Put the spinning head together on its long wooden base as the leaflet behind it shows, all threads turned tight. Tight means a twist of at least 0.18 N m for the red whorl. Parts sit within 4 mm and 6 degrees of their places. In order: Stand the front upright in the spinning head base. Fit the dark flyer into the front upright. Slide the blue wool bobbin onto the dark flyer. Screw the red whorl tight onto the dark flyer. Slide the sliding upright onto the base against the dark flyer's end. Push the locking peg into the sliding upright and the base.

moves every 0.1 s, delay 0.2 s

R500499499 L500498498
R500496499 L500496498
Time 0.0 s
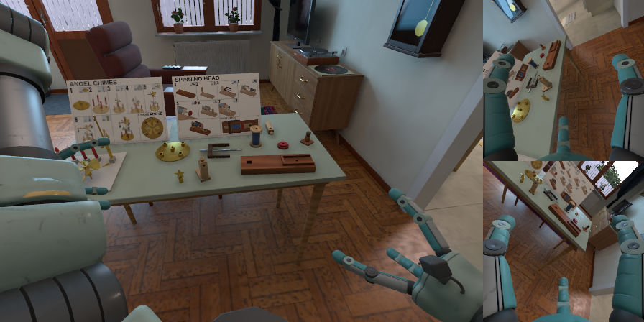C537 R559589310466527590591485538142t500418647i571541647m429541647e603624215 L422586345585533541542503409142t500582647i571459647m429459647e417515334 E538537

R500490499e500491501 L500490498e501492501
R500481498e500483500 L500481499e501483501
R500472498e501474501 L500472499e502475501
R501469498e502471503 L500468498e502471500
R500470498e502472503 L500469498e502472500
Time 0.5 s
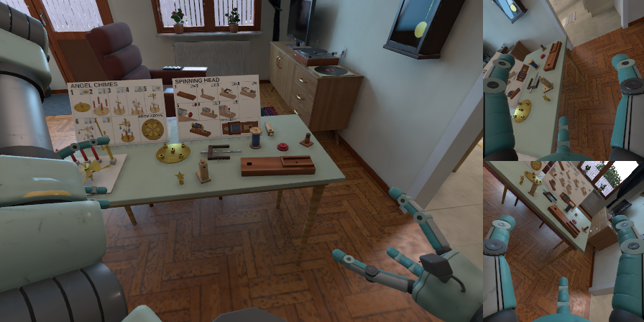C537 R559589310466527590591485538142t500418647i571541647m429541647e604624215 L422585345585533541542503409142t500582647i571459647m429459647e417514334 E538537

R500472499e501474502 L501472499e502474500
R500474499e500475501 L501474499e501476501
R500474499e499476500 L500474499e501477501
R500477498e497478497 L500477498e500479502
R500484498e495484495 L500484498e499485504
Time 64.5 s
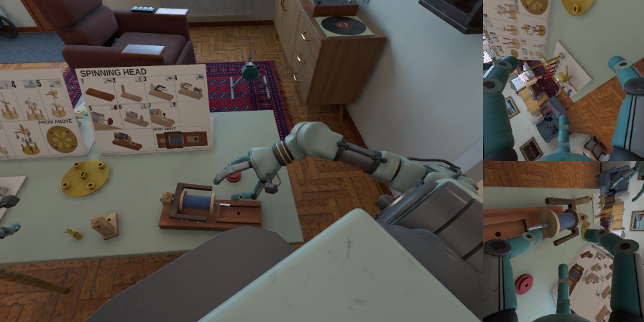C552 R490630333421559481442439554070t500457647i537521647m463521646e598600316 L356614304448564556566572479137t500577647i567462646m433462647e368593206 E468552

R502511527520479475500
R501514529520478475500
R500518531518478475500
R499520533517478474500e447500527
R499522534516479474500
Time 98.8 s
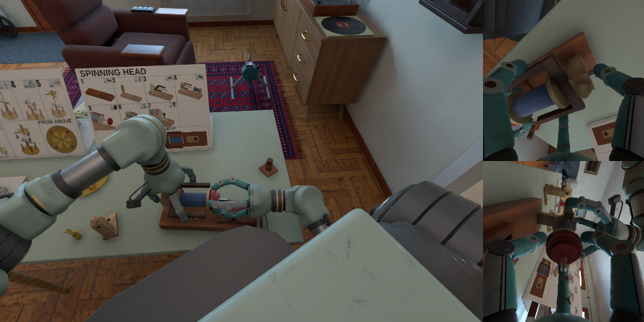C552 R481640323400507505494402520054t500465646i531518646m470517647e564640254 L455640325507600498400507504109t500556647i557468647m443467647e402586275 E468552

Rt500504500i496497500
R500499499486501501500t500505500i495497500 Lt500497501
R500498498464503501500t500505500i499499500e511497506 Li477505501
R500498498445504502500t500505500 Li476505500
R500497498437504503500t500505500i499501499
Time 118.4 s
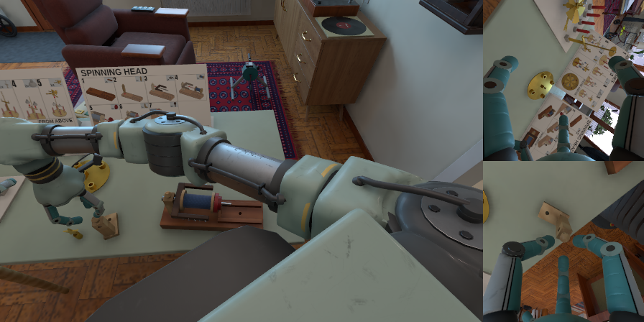C552 R403634313504599491537490408032t500476647i521512647m480512646e471575315 L357613305447564556420441492138t500577647i567461647m433462646e362574206 E468552

R504498500
hold
hold
hold
hold
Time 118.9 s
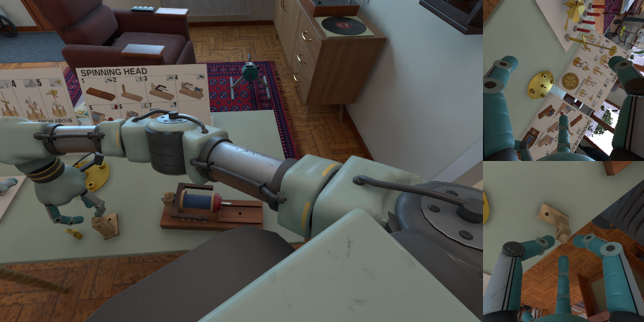C552 R403634313504599491537490408032t500476647i521512647m480512646e472575316 L357613305447564556420441492138t500577647i567461647m433462646e362574207 E468552

hold
hold
hold
hold
R502503498
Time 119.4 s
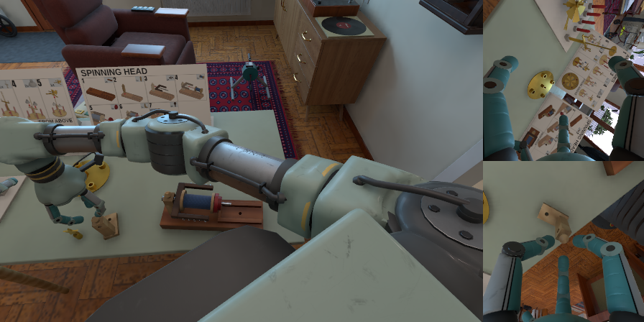C552 R403634313504599491537490408032t500476647i521512647m480512646e472575316 L357613305447564556420441492138t500577647i567461647m433462646e362574207 E468552

R503508497
R503514496
R503516497t500505500i496498500m503498500
R503516497i495497500m504498500
R503512498t500505500
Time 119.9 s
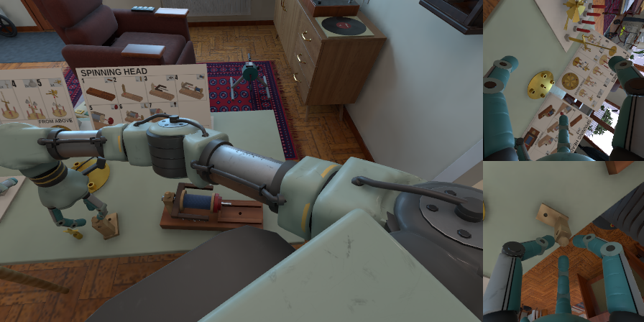C552 R403638312504599490537490408031t500477647i520512647m480512646e472578315 L357613305447564556420441492138t500577647i567461647m433462646e362574207 E468552

R502507498t500505500i495497500m504498500
Rt500505500i495497500m504498500
Rt500505500i495497500m504498500
Rt500505500i495497500m504498500
Rt500503499i496498498m502499499
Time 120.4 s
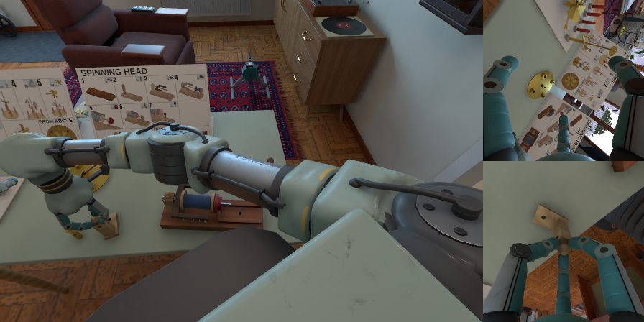C552 R403642312504599491537490408016t500485647i514508647m485509647e472580314 L357613305447564556420441492138t500577647i567461647m433462646e362574207 E468552

Rt500507496i490494494m508495495
Rt500512493i484491490m514491491
Rt500513492i483490489m516490490
R502495499t500513493i484491490m516491491
R503490500
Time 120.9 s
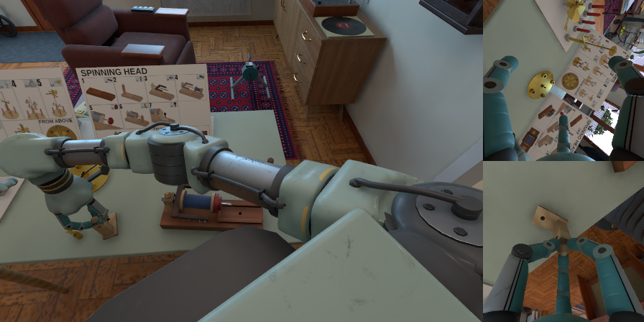C552 R403642311504599491537490408013t500487646i512507646m486508646e472580313 L357613305447564556420441492138t500577647i567461647m433462646e362574207 E468552

R503482500t500512494
R502477500
R502473499
R502472500
R502475499500499500500
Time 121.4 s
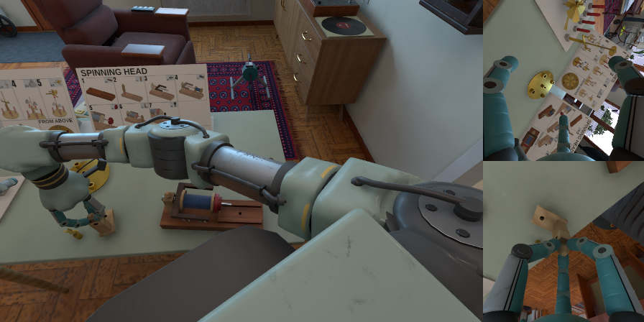C552 R403635312504599491537490408013t500487646i512507646m486508646e472576315 L357613305447564556420441492138t500577647i567461647m433462646e362574207 E468552

R502480499
R502488499
hold
R502497500
hold
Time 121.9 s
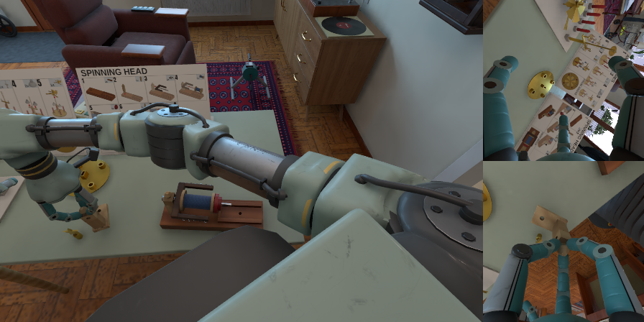C552 R404628312504599491538490408013t500487646i512507646m486508646e472572317 L357613305447564556420441492138t500577647i567461647m433462646e362574207 E468552

hold
hold
hold
hold
R510485503502507502500 L513502509500502497500
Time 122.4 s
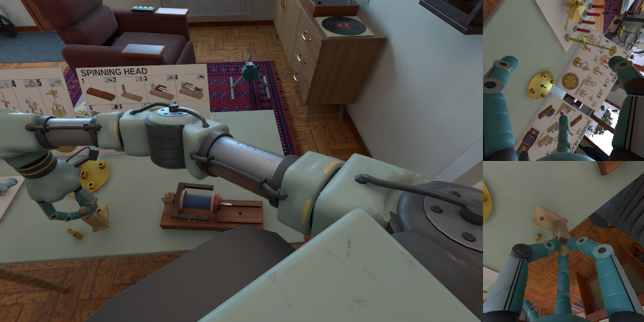C552 R404628312504599491538490408013t500487646i512507646m486508646e472572317 L357613305447564556420441492138t500577647i567461647m433462646e362574207 E468552

R518470508504514503500 L525507519500504493500
R528454514507522505500 L541512530500505489500
R535446517508527506500 L551515536499506486500
R541443519508532507500 L558515536498505485500
R546446519508534507500 L561513533496504484500
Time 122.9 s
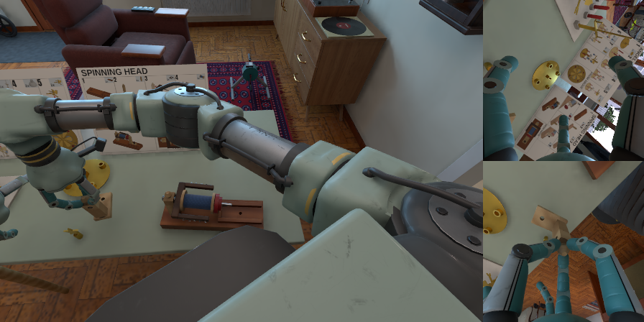C552 R411615316497600498516498401013t500487646i512507646m486508646e482565330 L369618314458570558413451496138t500577647i567461647m433462646e364577216 E468552

R553453517507536506500 L565509528494503484500
R559461515505538505500 L567506523493502484500
R565468513503538505500 L569503519491501485500
R568474512502538504500 L570501514490500486500
R571481509500537503500e559466517 L572498511488500487500
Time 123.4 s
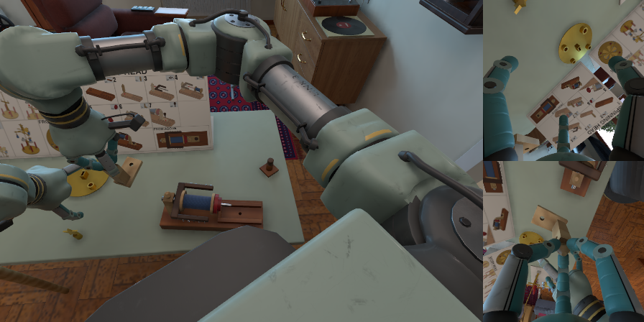C552 R434595324490599512462508408013t500487646i512507646m486508646e504543345 L398623326479582553404474503138t500577647i567461647m433462646e370581238 E468552

R572488506498536503500e561475514 L572498507487499488500
R573497503496536503500e563485512 L572497504485499490500
R572505502494536503500m516493491 L573499500483499492500
R569516500491536503500 L573500497479498495500
R565525498488535504500 L571503494477498498500
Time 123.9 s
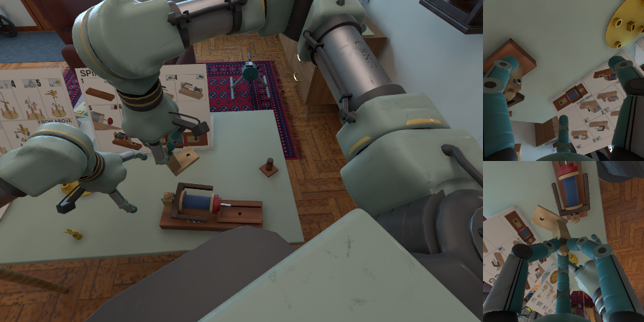C552 R465592327492599515418502442013t500487646i512507646m486508646e532532351 L430624328494594534400492506138t500577647i567461647m433462646e382575261 E468552

R558537497487532504500 L562505492477498501500
R551545497486528504500 L550506492479498502500
R543552496485524503500 L530503494486498502500
R536554496485522503500
R525551496487517502500 L501499497
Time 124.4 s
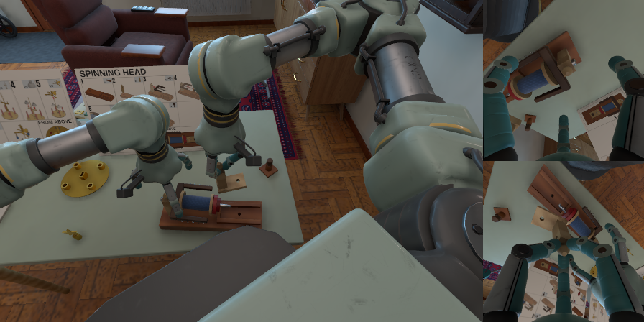C552 R490609325489599499401489488013t500487646i512507646m487508646e561545351 L455626325493600502400493504138t500577647i567461647m433462646e402566281 E468552

R515545499490512502500
R506535501493506501500
R500525502495503500500
R498513502497501500500
hold
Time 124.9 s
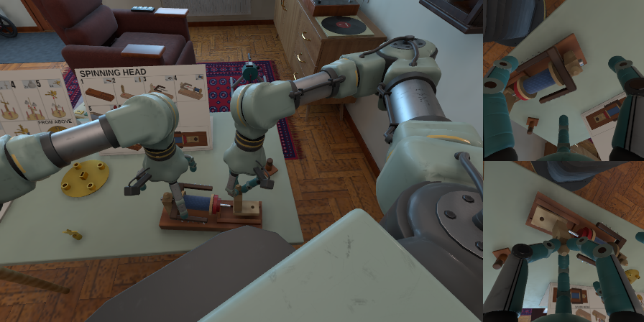C552 R497628325485598486401486507013t500487646i512507646m487508646e573560347 L456626324493600500400493504138t500577647i567461647m433462646e403565282 E468552

hold
hold
hold
Ri483493490m515491491
R499498498 L499499498
R498498498 L498499498
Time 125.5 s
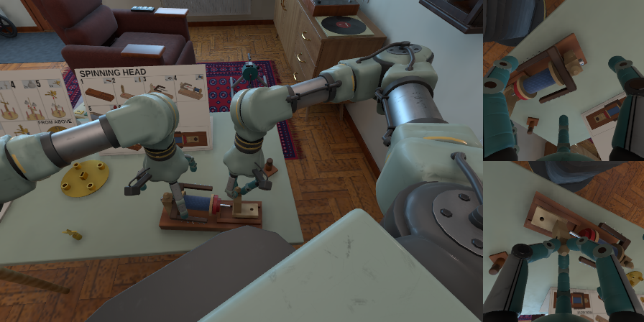C552 R496630325485598484401486508013t500487646i512507646m487508646e573561347 L456626324493600501400493504138t500577647i567461647m433462646e403565282 E468552

R497498497
L499499498
R499499498
hold
hold
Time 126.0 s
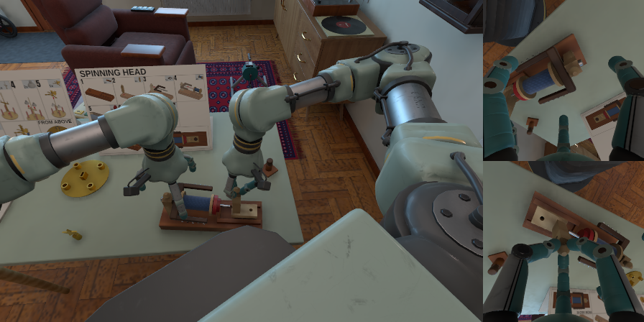C552 R496630325485598484401486508013t500487646i512507646m486508646e572561347 L455627324493600501400493504138t500577647i567461647m433462646e403565282 E468552

L501507497505502500500
L502516495509503500500
L502524494511504501500
L501526495511503501500
L501524497508503501500
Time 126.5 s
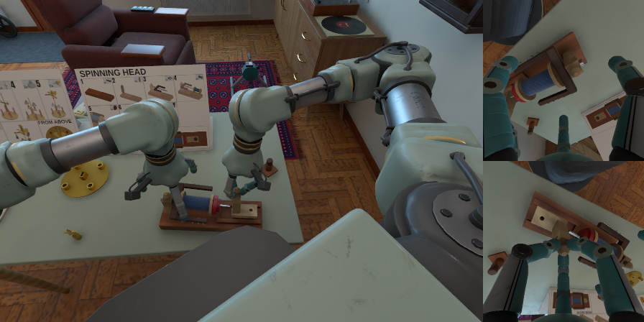C552 R496630325485598484401486508013t500487646i512507646m486508646e572561347 L456630324493599507400492506138t500577647i567461647m433462646e401571280 E468552

L500520498506502500500t500495500i497502500m504502500
L499515499t500494500i496502500m505502500
L499511499i496502500m505502500
Lt500497500i496502500m505502500
Li497502500m505503500
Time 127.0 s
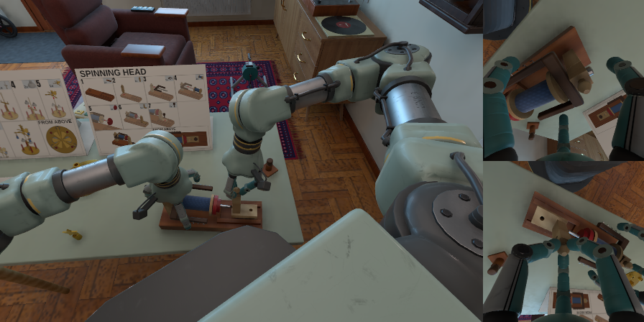C552 R496630325485598484401486508013t500487646i512507646m486508646e572561347 L456640324493598517401491509129t500572647i564463647m437464646e401580276 E468552

L500499499t500498500i497502500
Lt500498500i497502500m505503500
Lt500497500i497502500m500500501
Lt500497500i501500500m499500500
Lt500497500
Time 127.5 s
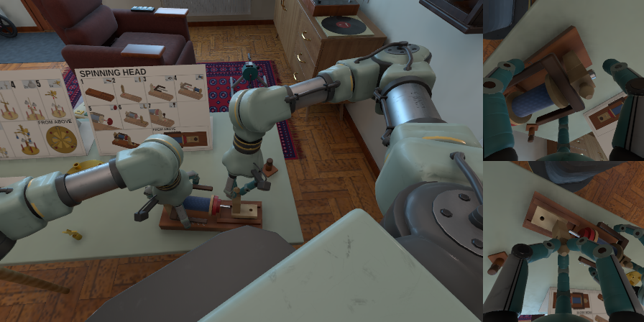C552 R496630325485598484401486508013t500487646i512507646m486508646e572561347 L456641324493598517401491509120t500569647i560466647m442467646e401580276 E468552

Lt500497500i501499500
Lt500497500
Lt500497500
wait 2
Lt500499500
Rt499512494m516492491 Lt500502500i498501500m503501500
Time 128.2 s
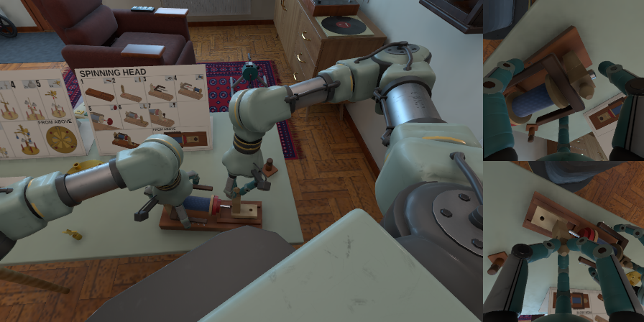C552 R496630325485598484401486508013t500487646i512507646m486508646e572561347 L456641324493598517401491509118t500563647i560465647m441466646e401580276 E468552

Lt500497501i492505502m510505502
Lt500499500i496502500m505503500
Li501499500m501500500
Lm500499500
Lt500499500
hold
Lt500501500
Lt500498500i493504501m508504501
Lt500492501i486508502m516509502
Lt500487500i480512502m521512501
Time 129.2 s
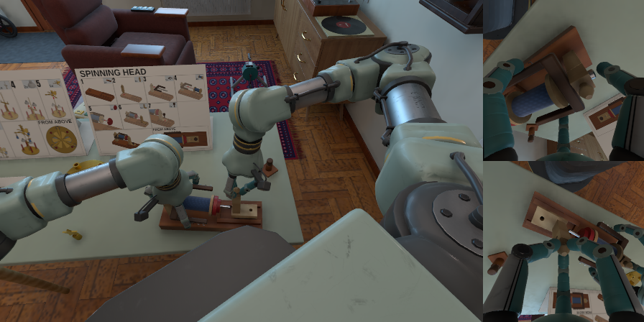C552 R496630325485598484401486508013t500487646i512507646m486508646e572561347 L456641324493598517401491509116t500561647i560465647m442467646e401580276 E468552

hold
Lt500494500i487506502m514507501
Lt500499500i497500500m504501500
Lt500503500i501497499m499497500
Lt500504500i503496499m498497500
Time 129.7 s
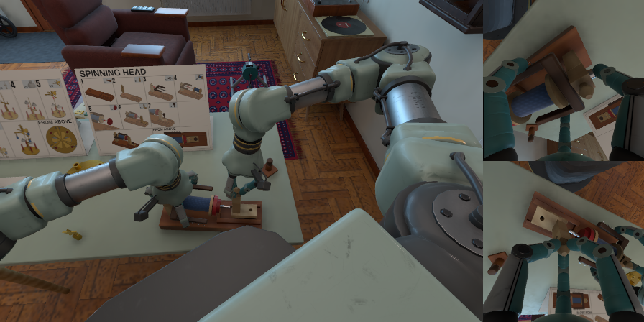C552 R496630325485598484401486508013t500487646i512507646m486508646e572561347 L456641324493598517401491509108t500556647i559470648m443471647e401580276 E468552

Lt500506500i503496500m497497500
Lt500507500i504496500m496496500
Lt500511501i507495500m492494500
Lt500510500i504497500
Lt500511500i502498500
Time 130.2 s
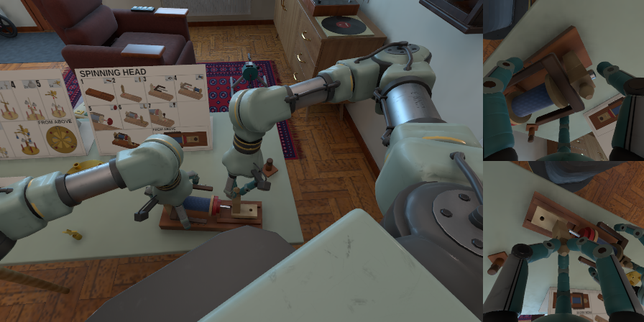C552 R496630325485598484401486508013t500487646i512507646m486508646e572561347 L456641324493598517401491509124t500565648i564464647m437465647e401580276 E468552

Lt500507499
Lt500505499m500499500
hold
hold
Lt500501500
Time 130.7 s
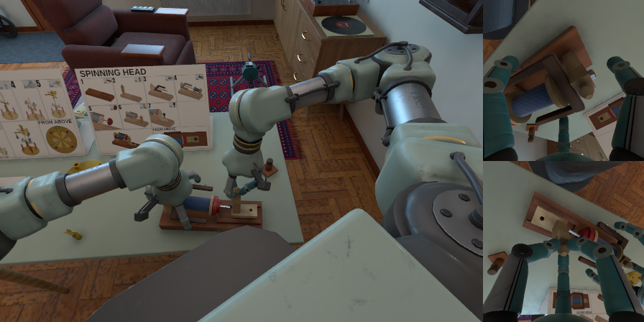C552 R496630325485598484401486508013t500487646i512507646m486508646e572561347 L456641324493598517401491509137t500576647i567462647m433462647e401580276 E468552

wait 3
L500499498504501500500t500495500i496502500m504502500
L500499497508502500500e495511492
Lm504502500
L499499497504501500500t500498500i497502500m504502500
Lt500498500i496502500m504502500
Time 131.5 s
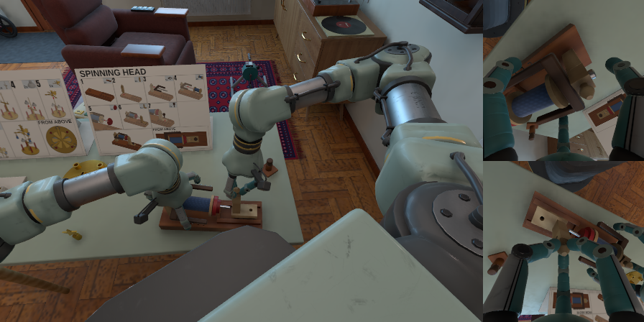C552 R496630325485598484401486508013t500487646i512507646m486508646e572561347 L456641324493597524401490510129t500572647i563464647m437464647e399582274 E468552

L500499499t500498500
Lt500497500i497502500m503502500
Lt500497500i497502500m503502500
Lt500497500i501499500m504502500
Lt500497500i501499500m499499500
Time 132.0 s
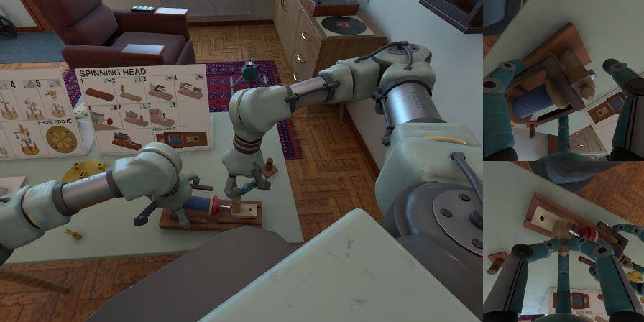C552 R496630325485598484401486508013t500487646i512507646m486508646e572561347 L456641324493597525401490510120t500568647i559466647m441466647e399583274 E468552

Lt500497500
Lt500497500
Lt500497500
hold
Lt500498500
hold
Lt500503500i499500500m502501500
Lt500498500i492504501m508505501
Lt500499500i496502500m504502500
Li501499500m499500500
Lt500499500
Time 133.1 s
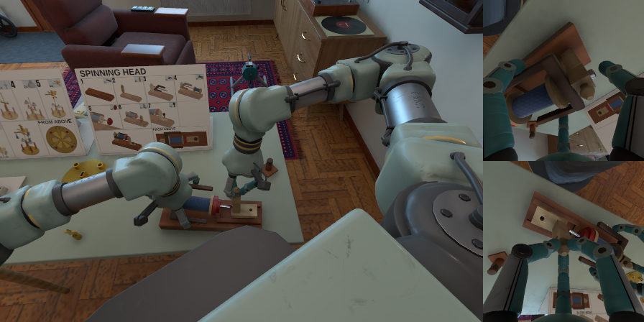C552 R496630325485598484401486508013t500487646i512507646m486508646e572561347 L456641324493597525401490510115t500562647i559467647m442467647e399583274 E468552

Rt499511494m516493491 Li501499500
hold
Lt500501500
Lt500498500i493504501m507504501
Lt500492501i486508502m515508502
Lt500499500i500500499m500499500
Li501498500
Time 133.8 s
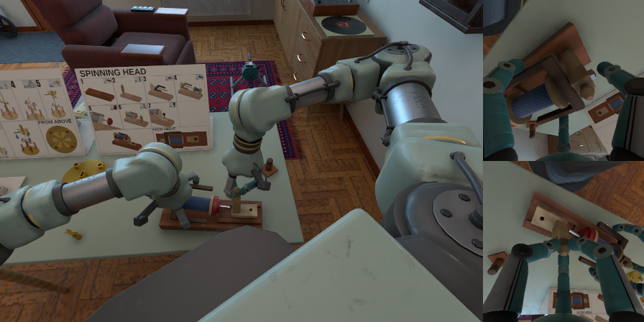C552 R496630325485598484401486508013t500487646i512507646m486508646e572561347 L456641324493597525401490510114t500561647i559466647m442467647e399583274 E468552

Lt500504499i496501500m504500500
L499498499497499499500t500497500i488506502m512506501
Rt499511494 L499498499494498498500t500490500i480511501m520511501
Rt499511494 L498497501491498497500t500489500i480511501m520511501
Rt499511494 L498497501489497496500
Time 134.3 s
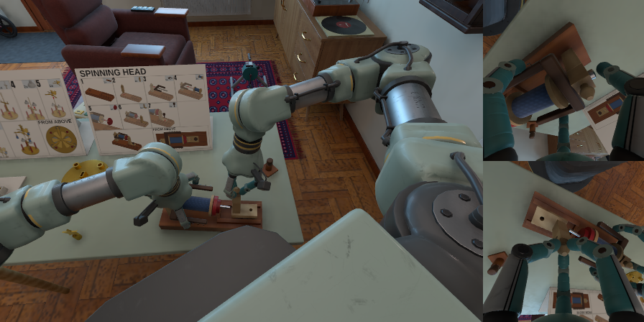C552 R496630325485598484401486508013t500487646i512507646m486508646e572561347 L456641324493597523401491509111t500559647i558468647m442468647e400582275 E468552

Rt499511494 L498497501487497495500m520508501
Rt499511494 L498497501487497495500i481508501
Rt499511495i484492491 L498497501489497496500
Rt499511495 L498497500492498497500
Rt499511494 L499497500495499498500
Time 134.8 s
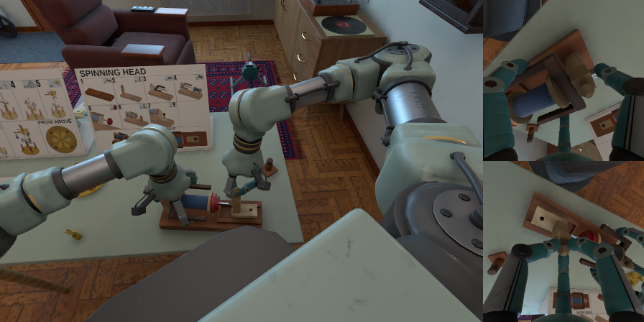C552 R496630325485598484401486508013t500487646i512507646m486508646e572561347 L455641324499600505400499506108t500557647i557470647m443470647e402579277 E468552

Rt499511494
Rt499511494
Rt499511494m516492491
Rt499511494
Rt499511494
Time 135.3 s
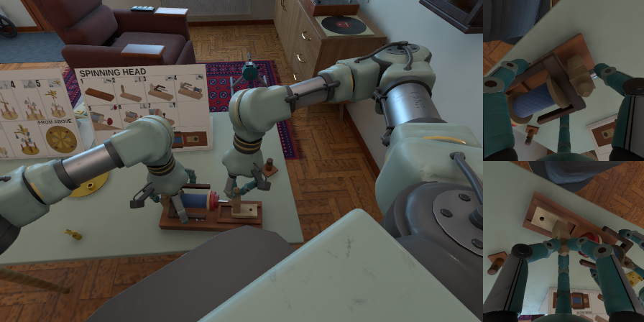C552 R496630325485598484401486508013t500487646i512507646m487508646e572561347 L455641324501600498400501505108t500557647i557470647m443470647e402578278 E468552

R501499499t499511494
R502500500499501500500t499511495 Li480507500
R502502500t499511495
R501503499t499511495
R500504499t499511494
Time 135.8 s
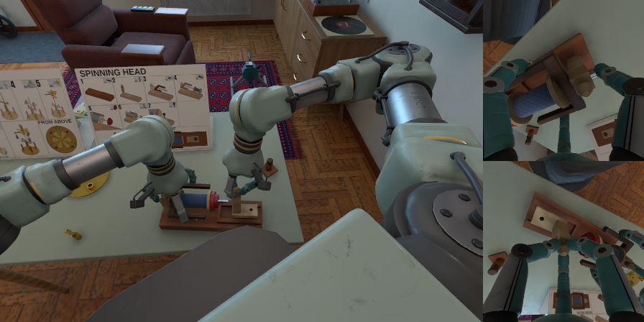C552 R496630325485598484401486508013t500487646i512507646m487508646e573562347 L455640324501600498400501505108t500557647i557469647m443470647e402578278 E468552

R500504499t499511494
R499503499t499511494 Li480506501m521507500
Rt499511494
R500499500t499511494
R500499501t499511495
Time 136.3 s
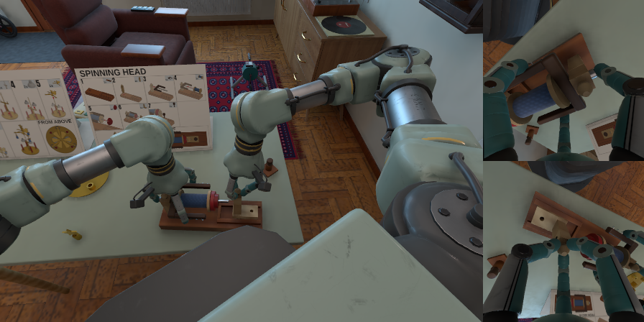C552 R496632326485597484401486509013t500487646i512507646m487508646e573563347 L455640324501600498400501505108t500557647i557469647m443470647e402578278 E468552

R500499500502500500500t499511495 L500498498
R500499497503500499500t499511495
R500500494505500499500t499511495
R499500493506500499500t499511495
R499501492507500500500t499511494
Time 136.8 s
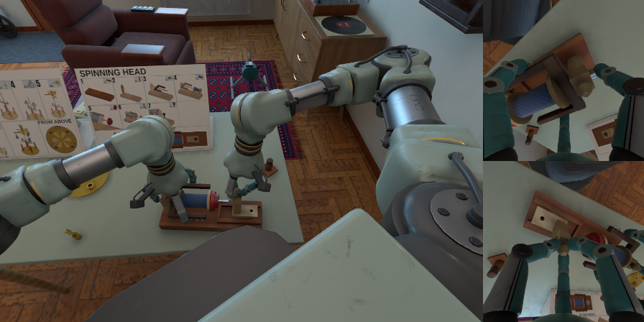C552 R496633326485598486401487508013t500486646i512507646m487508646e572563347 L455640324501600498400501505108t500557647i557469647m443469647e402578278 E468552

R500501492507500500500t499511494
R500502492507500500500t499511494
R500502493505500500500t499511494
R499502495504500500500t499511494 Li479506501m521506500
R499501496t499511495i484493491
